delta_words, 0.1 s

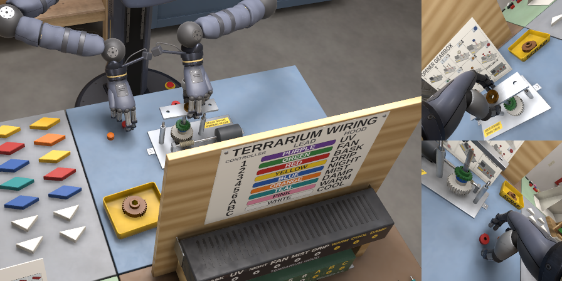R -64 1530 1287, 0 100 0, 36 0 -93, 56, tips 15 11 124, 24 82 126, 6 82 125, -10 40 66, -21 39 60. L 122 1413 1248, 0 100 -2, -34 2 94, 39, tips 15 -19 124, 24 -72 126, 6 -73 126, -10 -43 56, -22 -42 51. Camera 1571, 10 78 62, 99 -13 0

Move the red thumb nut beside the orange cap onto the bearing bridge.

R up 1 tipaway 0 open 1t500500500i500501500m500500500r500500500l500500500 L left 9 down 8 away 3 tipaway 0 close 15t501480495i499510498m500508498r500500500l500500500
